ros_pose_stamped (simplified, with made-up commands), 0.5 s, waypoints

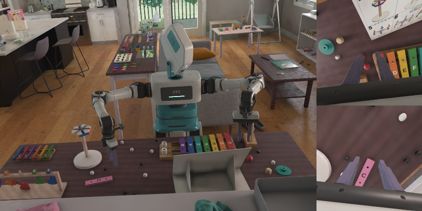R 524 -387 850, 0 0 -100, 87 49 0, 55. L 495 349 934, 1 0 -100, -16 -99 0, 37. Base. Camera 1806 -52 1830, -89 -4 -45, -1 100 -7
right_pose: {position: {x: 0.5240, y: -0.3875, z: 0.8499}, orientation: {x: -0.506, y: -0.862, z: 0.001, w: 0.001}}
right_gripper: {position: 0.0554}
left_pose: {position: {x: 0.4947, y: 0.3494, z: 0.9343}, orientation: {x: -0.997, y: 0.080, z: -0.003, w: 0.001}}
left_gripper: {position: 0.0366}
base: {forward: 0.0000, left: 0.0000, turn_left: 0.000}

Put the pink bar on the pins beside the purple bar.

right_pose: {position: {x: 0.5622, y: -0.4746, z: 0.8097}, orientation: {x: -0.607, y: -0.795, z: 0.002, w: -0.002}}
left_pose: {position: {x: 0.4947, y: 0.3496, z: 0.9339}, orientation: {x: -0.997, y: 0.080, z: -0.002, w: 0.001}}
base: {forward: -0.0002, left: 0.0000, turn_left: 0.000}
